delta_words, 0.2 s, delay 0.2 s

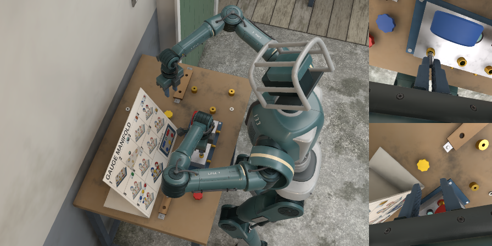R -77 1613 1177, 0 100 0, 72 0 70, 34. L 48 1674 935, 0 100 0, 22 0 98, 7. Base. Camera 1784, -1 85 53, 100 1 0

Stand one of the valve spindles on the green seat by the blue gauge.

R right 0 L down 4 tipaway 0 close 7 B500500500
